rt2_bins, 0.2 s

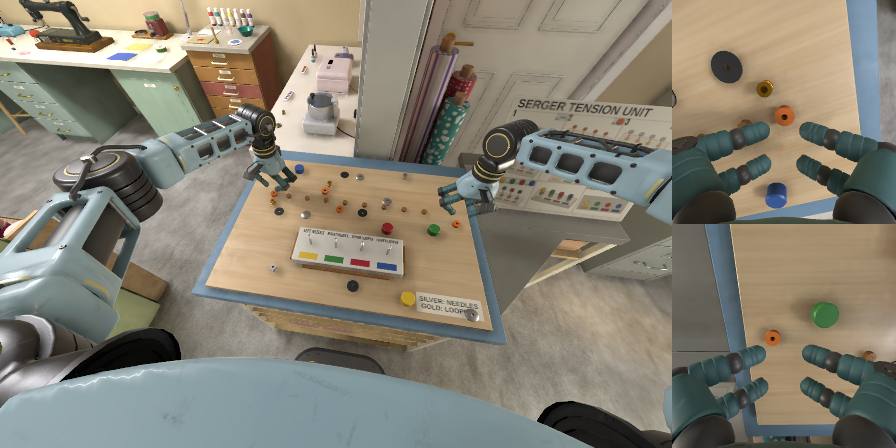R 542 -264 69, -1 0 -100, 0 100 0, 30, tips 19 -23 109, 19 24 109, -19 24 109, -19 -23 109. L 587 270 35, 0 0 -100, 34 94 0, 24, tips 19 21 108, 19 -20 107, -19 -20 107, -19 20 107. Base. Head 9 56. Camera 125 10 558, 55 8 -83, 15 -99 0

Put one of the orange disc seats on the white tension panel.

0 132 121 112 128 128 128 183 128 128 128 128 128 128 128 128 128 128 128 128 128 128 128 128 128 128 186 128 128 127 128 128 128 128 128 128 128 128 128 128 128 128 128 128
